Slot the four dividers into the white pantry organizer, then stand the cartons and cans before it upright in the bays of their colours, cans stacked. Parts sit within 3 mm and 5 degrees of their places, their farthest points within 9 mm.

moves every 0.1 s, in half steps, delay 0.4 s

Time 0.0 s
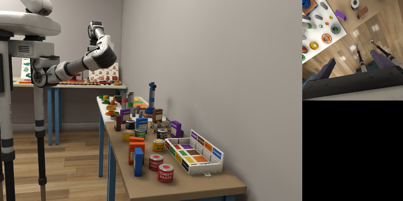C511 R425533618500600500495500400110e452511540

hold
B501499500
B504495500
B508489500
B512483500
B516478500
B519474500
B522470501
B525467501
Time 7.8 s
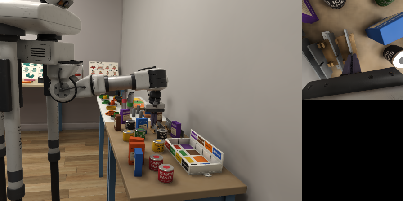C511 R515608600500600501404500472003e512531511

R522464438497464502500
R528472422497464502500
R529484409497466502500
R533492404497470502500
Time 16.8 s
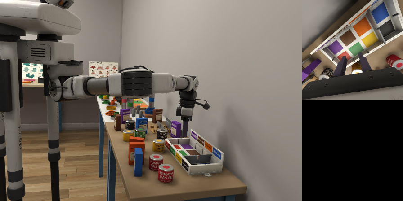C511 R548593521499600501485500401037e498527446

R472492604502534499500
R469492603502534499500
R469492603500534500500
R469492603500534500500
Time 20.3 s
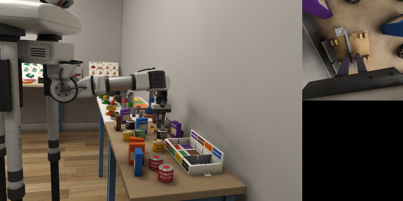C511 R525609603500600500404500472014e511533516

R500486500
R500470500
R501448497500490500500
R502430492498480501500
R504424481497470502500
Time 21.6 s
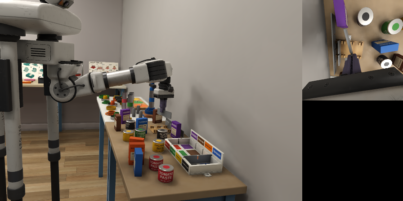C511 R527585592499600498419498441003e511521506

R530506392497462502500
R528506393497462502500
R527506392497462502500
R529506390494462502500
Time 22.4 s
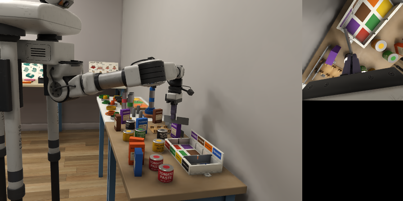C511 R538584548500600493465493407003e507521468

R525530407496464501500
R520542428496462501500
R514548448497462502500
R509542470497470502500
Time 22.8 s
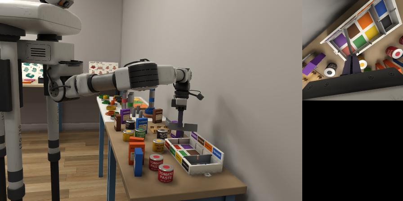C511 R544586525501599490490490401003e501523452

R506534487498478501500
R501518497
R500506500
R500500500499500498500
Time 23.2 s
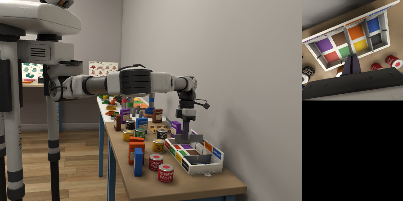C511 R549594509502599488518488402003e496527443

hold
hold
hold
hold
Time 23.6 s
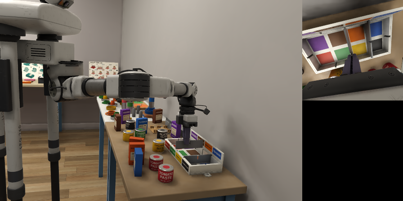C511 R549599507503599487527487405003e495529442

R507504503
R512510504498500501500
R509514503
R504512502
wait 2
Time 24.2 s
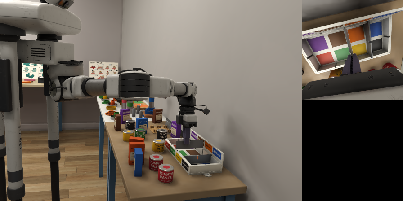C511 R550599507504599487527486405003e496529442

R501502502
R503500501
R506500501
R504502502502498499500
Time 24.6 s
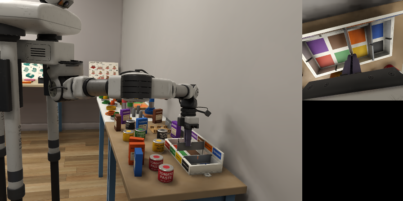C511 R551601507503599486528486405003e497530444

R503502505
R502502506502500499500
R500502507507500500500
R499502506514498503500
R499504498519498504500
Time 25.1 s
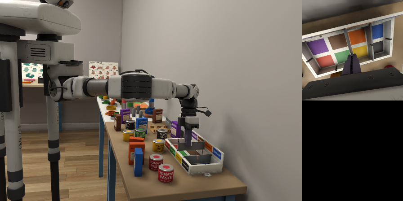C511 R551601508503599486528486405003e497530444

R501504494520500506500
R501504497512500504500
R502502499
R500500500
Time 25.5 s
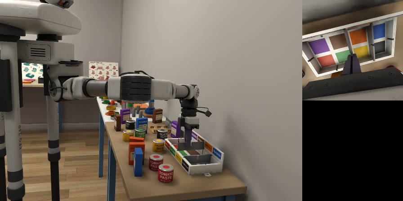C511 R551601508502600490528490404003e496532442

hold
R500500500
R500506500
R500514500
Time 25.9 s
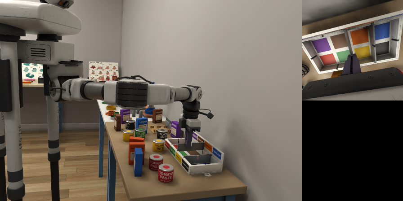C511 R551602507500600500528500404003e494535439

R500522500
R500524500
R500524500
R500520500
R500516500
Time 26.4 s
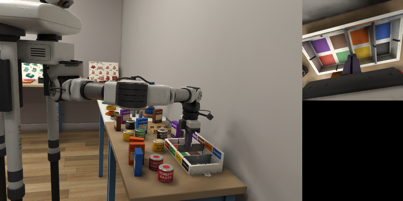C511 R551604507500600500528500404003e494535439

R502514499
hold
hold
R500506500
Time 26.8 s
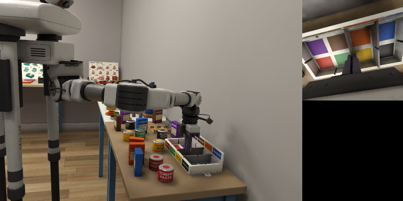C511 R551608507500600500528500404003e494538439

R500504500500500500510
hold
hold
hold
R502502499
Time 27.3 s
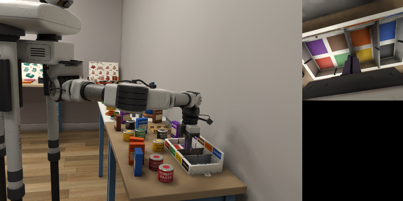C511 R551608507500600500528500404003e494538439

hold
hold
hold
R500486500
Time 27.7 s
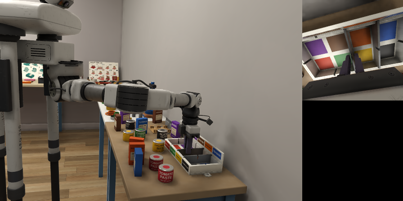C511 R551609507500600500528500404013e494538439

R498470501500502500500
R498450504500510500500
R498436511500522500513
R496434524500532500500
R494440542500536500500
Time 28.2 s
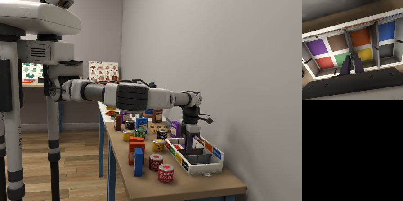C511 R551607507500600500528500404013e494538439

R493454562501538502500
R489466579501538502500
R487480594500538500500
R487490604500536500500
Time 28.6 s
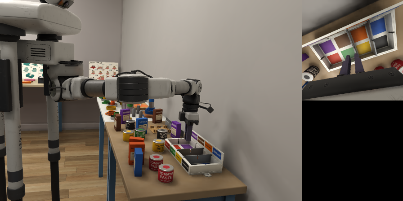C511 R551594511500600500510500401013e494531440

R484500608500536500500
R484504608502536499500
R484504611502538499500
R485504610500538500500
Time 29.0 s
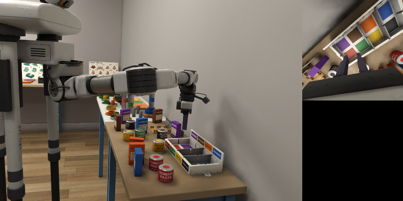C511 R549587529500600500482500402026e500526451

R485506610500538500500
R484506608502538499500
R483504609502536499500
R484504611500536500500
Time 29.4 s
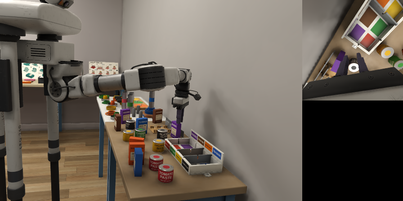C511 R545588555500600500453500412026e509525473

R485506610500534500500
R484506608500532500500
R484510608502532499500
R485514605502532499500
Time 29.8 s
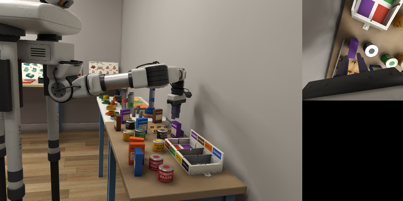C511 R542589576500600500433500426026e512525489

R488524591502534499500
R490530573500536500500
R494530547500532500500
R496528524502526499500
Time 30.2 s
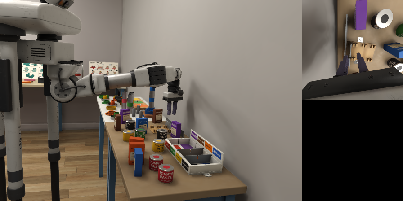C511 R539591600500600500417500445026e511527512

R500516507502514499500
hold
R500500500
hold
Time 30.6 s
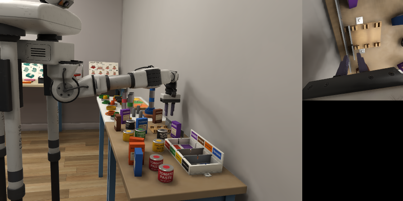C511 R537597613500600500406500467026e507532529

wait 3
R501502490500502500487
R502504482
R502504482
R500506488
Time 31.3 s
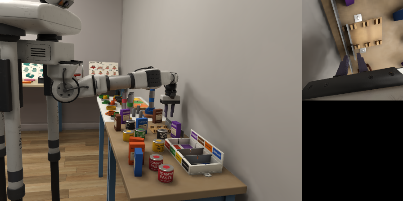C511 R537598614500600500405500470026e507533529

R499510496
R501514497
R500516500
R500516500
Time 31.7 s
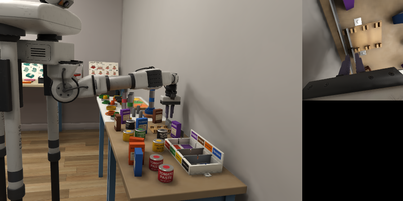C511 R538599611500600501404500471013e508532526

R500518500
R500520500
R500528500
R500532500500500500487
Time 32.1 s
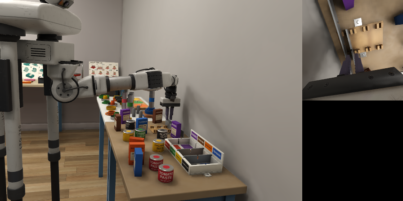C511 R538602610500600500404500471013e508534525

R500524500
R500512500
hold
hold
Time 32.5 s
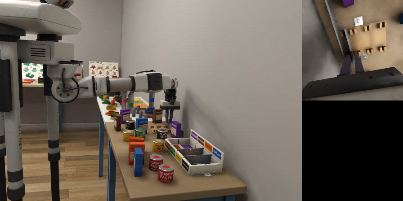C511 R538607610500600500404500471013e508536526

hold
R500490500
R500472500500498500500
R500446500500490500500
R501428497498480501500
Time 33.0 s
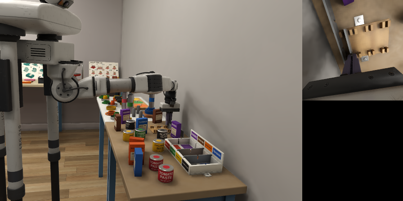C511 R538609610500600500404500471003e508538526

R501418490497472502500
R501420480497466502500
R503442453496462501500
R506466425496462501500
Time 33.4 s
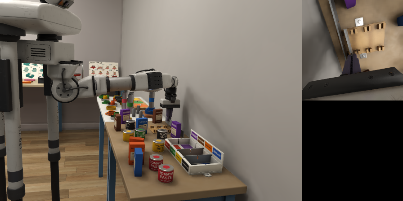C511 R538601610500600500406500466003e508535526

R510484405497462502500
R510490398497462502500
R508494395495462503500
R508494395495462503500
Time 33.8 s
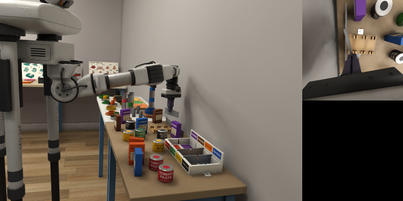C511 R538587603500600498418498443003e509527521

R509494396495460503500
R511494395497462502500
R511494395497462502500
R508494395495462503500
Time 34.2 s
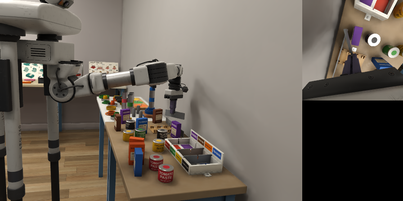C511 R540585581499600495437495422003e512523501

R508494395495462503500
R511494395497462502500
R511494395497462502500
R508498399494462502500
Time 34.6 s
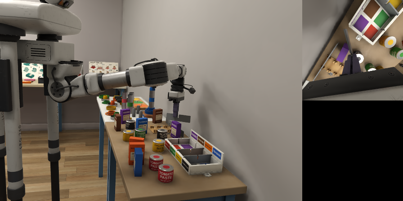C511 R542583558500600493462493408003e510522481

R509514415494462502500
R508534435497462502500
R504558462497464502500
R502572484497466502500
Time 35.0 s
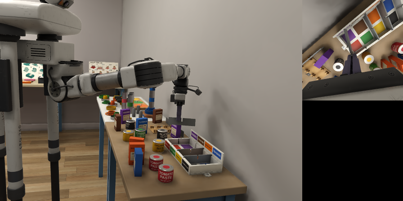C511 R543582536500599490490490401003e505521463

R502562499498476501500
R501540502500486500500
R500518500499492498500
hold
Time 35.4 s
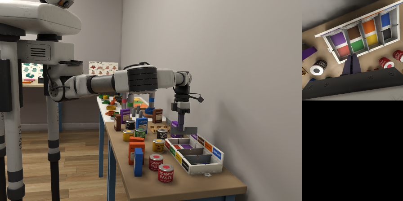C511 R544591524502599487518487402003e501525452

R500500500500500500500
R500500500
hold
hold
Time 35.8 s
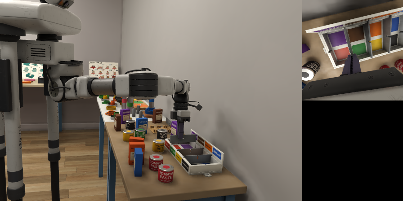C511 R544599524503599487528486405003e502529452

hold
R507506503499500503500
R512510504
R509512503
R504510502
R500506500
R500504500
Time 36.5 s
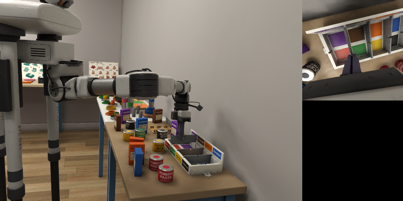C511 R545599524502599487528487405003e502530453

hold
hold
R502502499
R503500501
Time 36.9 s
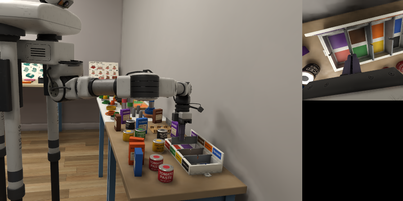C511 R546601524503599487528486405003e503531454

R506500501
R507500503
R502502503
R501502504502500499500
R499502506507500500500
R499502503514500503500
R501502497518500505500
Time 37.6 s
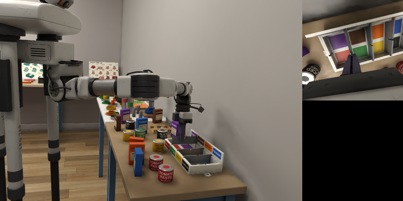C511 R547601525502599487528486405003e503531454

R501504494519500507500
R501504494512500504500
hold
hold
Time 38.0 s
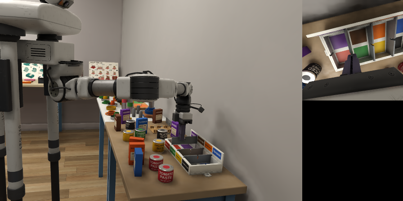C511 R546601525501600491528491404003e502532452

R500508500
R500514500
R500522500
R500524500
